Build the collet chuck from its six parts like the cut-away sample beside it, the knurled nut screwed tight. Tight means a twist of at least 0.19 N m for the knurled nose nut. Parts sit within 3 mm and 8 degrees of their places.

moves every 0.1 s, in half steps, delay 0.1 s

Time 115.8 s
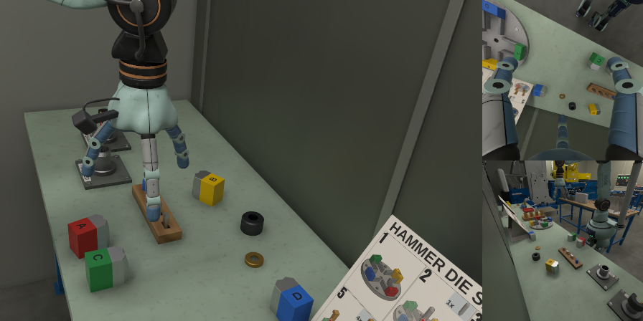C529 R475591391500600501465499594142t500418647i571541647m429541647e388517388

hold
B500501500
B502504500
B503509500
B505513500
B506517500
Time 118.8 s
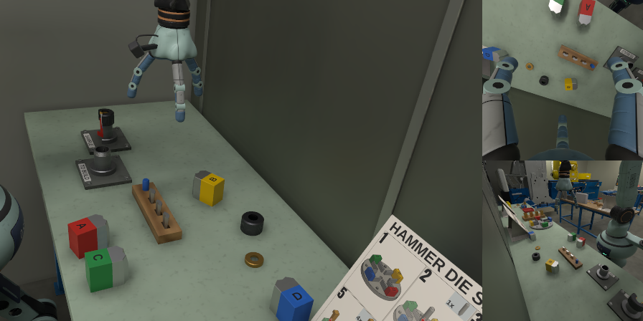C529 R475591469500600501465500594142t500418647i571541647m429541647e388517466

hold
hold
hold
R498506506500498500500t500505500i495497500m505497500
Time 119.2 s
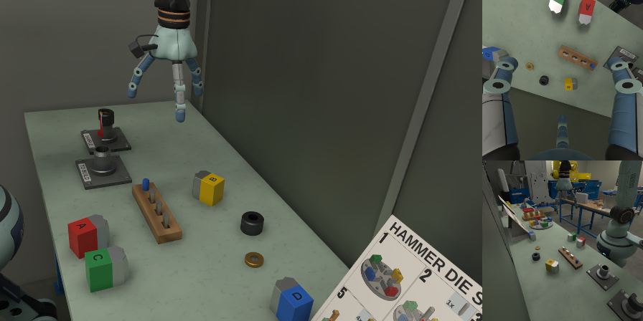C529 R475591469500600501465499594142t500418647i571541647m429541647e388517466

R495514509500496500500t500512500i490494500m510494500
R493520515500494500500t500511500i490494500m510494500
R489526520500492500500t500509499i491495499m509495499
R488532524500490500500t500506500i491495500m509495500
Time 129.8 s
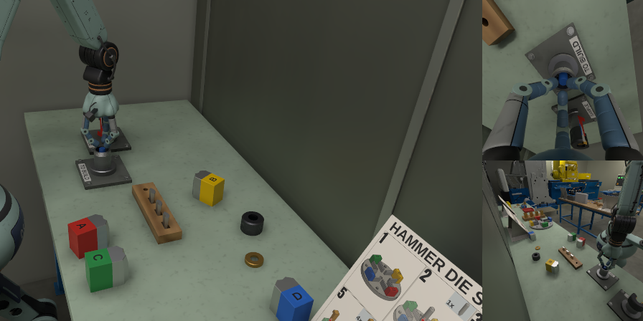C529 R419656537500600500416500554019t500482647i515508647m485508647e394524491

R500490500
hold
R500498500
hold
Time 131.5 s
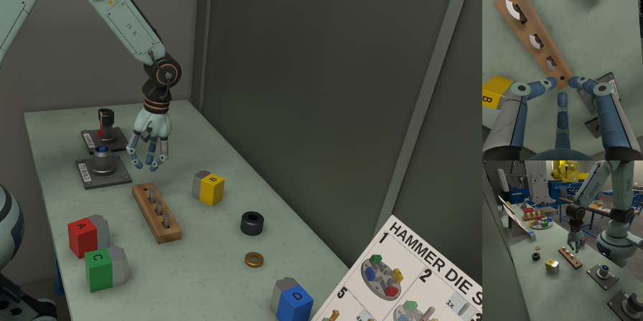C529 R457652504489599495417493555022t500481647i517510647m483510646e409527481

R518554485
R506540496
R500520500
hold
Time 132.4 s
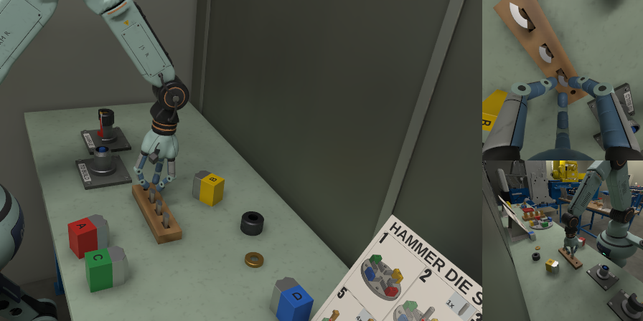C529 R462664500488599494417493555022t500481647i517510647m483510646e419534482

R503532499
R502526501500498500500
R500516500
hold
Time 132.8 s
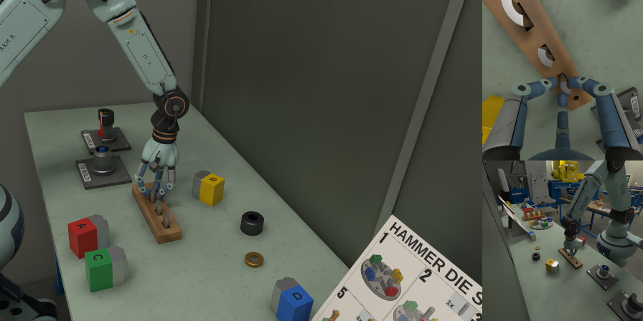C529 R463670500488599494417493555022t500481647i517510647m483510646e422537484

hold
hold
Rt500506500i495497500m504498500
hold
Rt500506500i495497500m504498500
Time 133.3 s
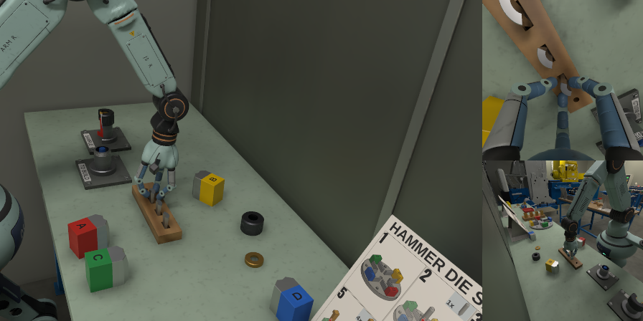C529 R463671499488599494416493555020t500483647i516509647m484510646e423537484

Rt500506500i495497500m504497500
Rt500504499i497498499m504497500
Rt500500499i499500499m504497500
Rt500503498i496497498m502499499
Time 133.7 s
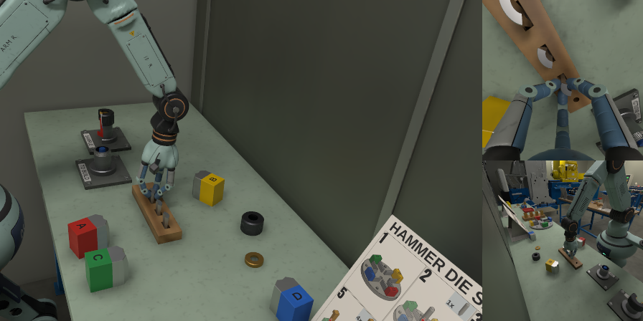C529 R463671499488599494416493555010t500489648i512507648m488507647e423537484

Rt500507497i492495496m505498497
Rt500510496i487492494m508496495
Rt500510496i486491493m510495494
Ri487490492
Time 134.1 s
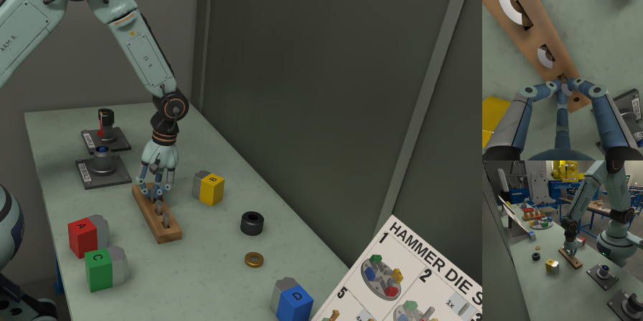C529 R463671500488599494416493555007t500491646i511507647m490505646e423537484

Rm509497495
Rm509498496
Ri488490492m509499496
hold
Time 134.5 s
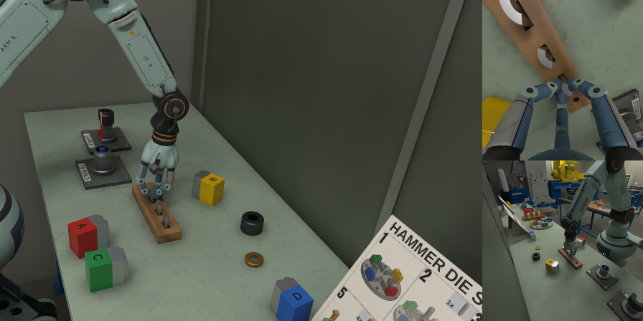C529 R463671499488599494416493555005t500491646i511507647m491504645e423537484

R500488500
R500468500
R497440501
R494414504
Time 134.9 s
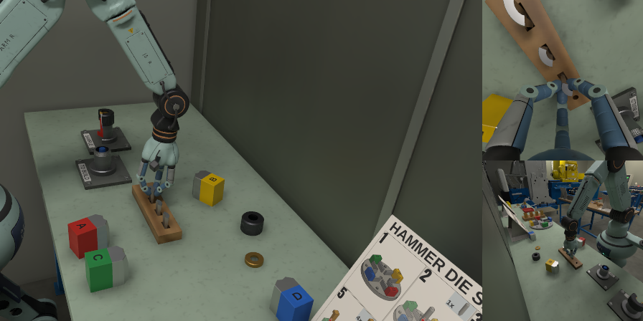C529 R463667500488599494416493555005t500491646i511507648m491504645e421536483

R481406519i488489492m509500496
R463410538
R444432558
R429466572499502502500
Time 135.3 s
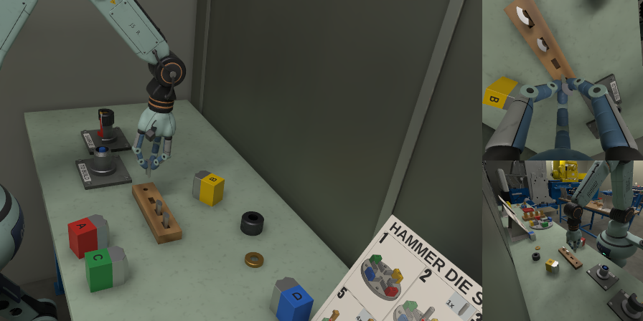C529 R458648504489599494416494555005t500491646i512507648m491505645e407526480

R421490582
R419498583
R418502585
R419506581t501507496i486489491m508500497
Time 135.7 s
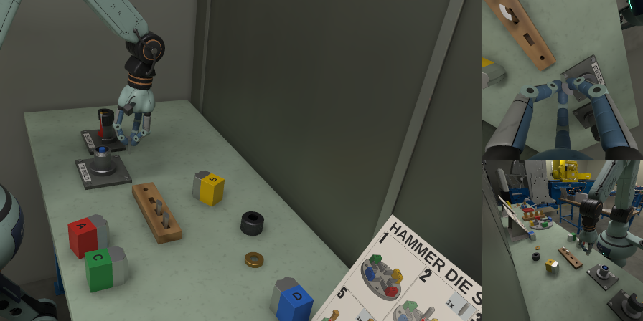C529 R442643521489599494417494555005t500491646i512507648m492505645e399523483

R428514574
R443524561
R462530540
R478532522
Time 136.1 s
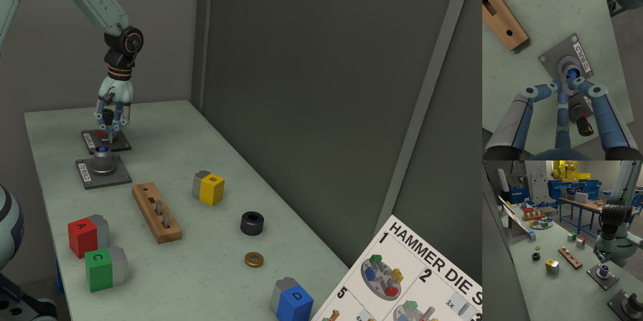C529 R426646536488599493417494555006t500491646i512507648m492506645e396524489

R491526508
hold
Rt501507497m507500497
hold
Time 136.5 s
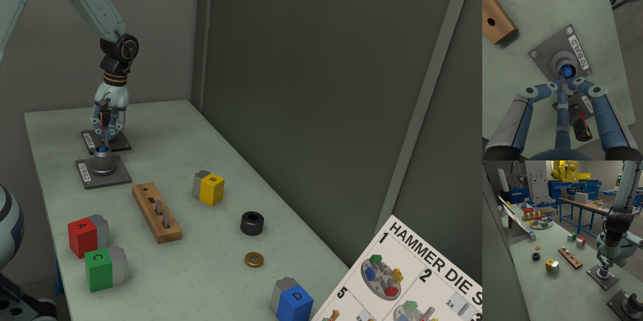C529 R423651539488599494417493555006t500491646i512507648m492506645e398526493

hold
R503502499499506502500
R505504497499514504500
R505508497496514505500t501507496i485489490m506500497
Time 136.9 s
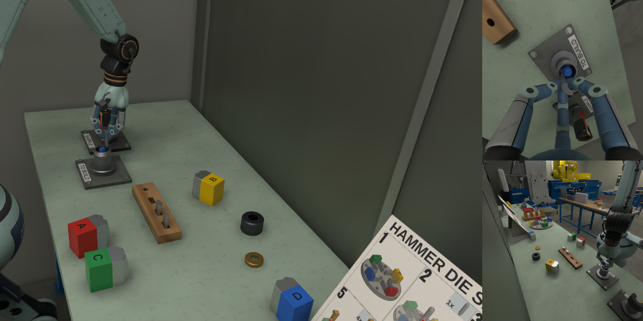C529 R423651539488599494417493556006t500491647i512507648m492506645e398526493

R503510499497508503500
R500510500
R500510500
R500510500
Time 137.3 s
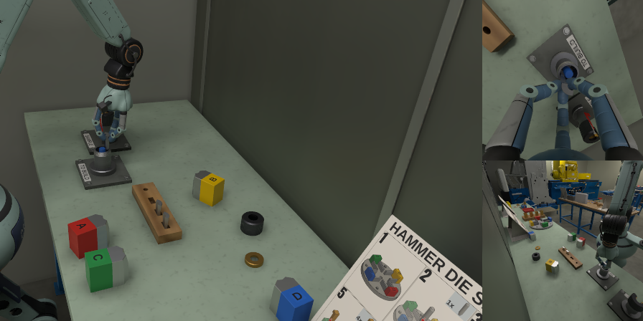C529 R424653539484599493422492562006t500491646i512507647m492506645e400527494

R500512500
R500512500
R500510500
R500510500
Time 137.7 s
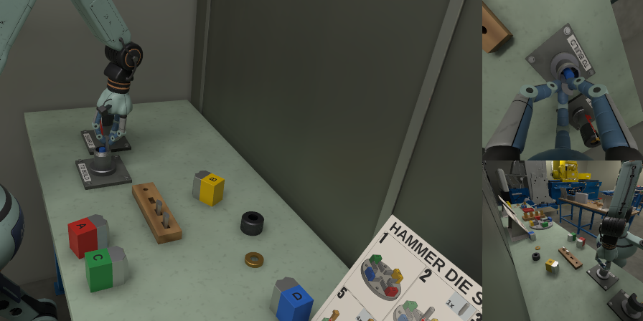C529 R424656539484599493422492562006t500491646i512507647m492505645e401528495

R500512500
R500512500t501507497i485489490m506501498
R500510500
R500510500
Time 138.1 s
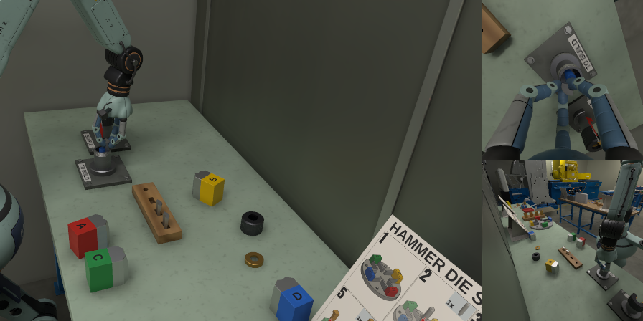C529 R424659539484599493422492562006t500491646i512507647m492506645e402529497

R500508500
R500500500
hold
hold
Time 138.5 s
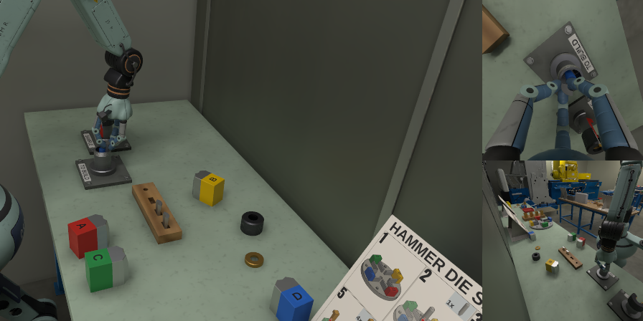C529 R424660539484599493422492562006t500491647i512507647m491506645e402530497

hold
Rt501507496
hold
Rt501507497i486491492m505500498
Rt500503499i494496497m502500499
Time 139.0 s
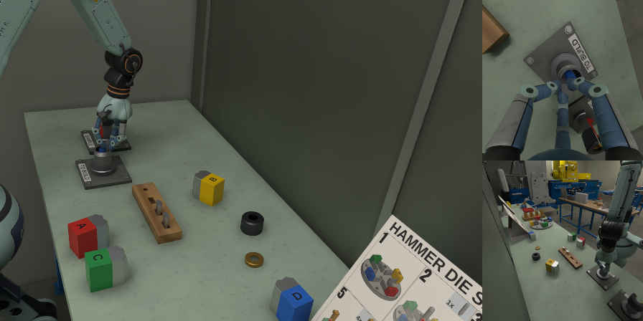C529 R424660539484599493422492562006t500491646i512507647m491506645e402530497

R500498500t500499500i501500500m499500500
Rt500497500i502501500m498502500
Rt500496500i503501500m497503500
Ri502501499
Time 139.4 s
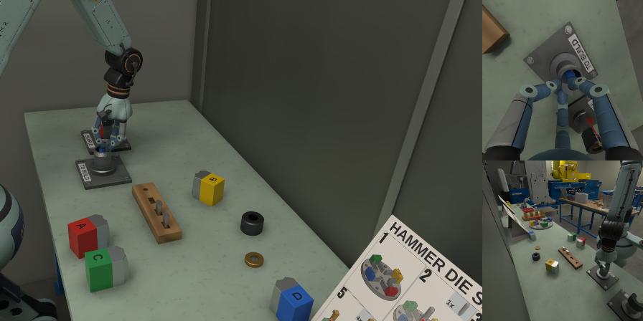C529 R424659539484599493422492562008t500490647i513508648m490506646e402530497

Rm498501500
Rt500497500
R500484500t500494500i502501500m497501501
R503462497i501501500m496501501
